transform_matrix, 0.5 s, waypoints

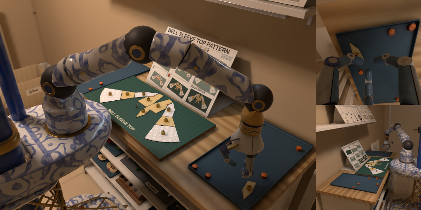R 376 -509 68, -1 0 -100, 62 78 0, 27, tips 0 -22 133, 19 11 133, -18 11 132. Base. Camera -207 -798 693, 54 63 -55, 76 -65 0
matrix: -0.782 0.624 -0.009 0.376 0.624 0.782 0.004 -0.509 0.009 -0.003 -1.000 0.068; gripper: 0.027; thumb: 0.000 -0.022 0.133; index: 0.019 0.011 0.133; middle: -0.018 0.011 0.132
base: 0.000 0.000 0.000

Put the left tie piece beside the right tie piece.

matrix: -0.735 0.678 -0.005 0.378 0.678 0.735 -0.004 -0.545 0.001 -0.006 -1.000 0.047; gripper: 0.028; thumb: 0.000 -0.021 0.132; middle: -0.019 0.011 0.132
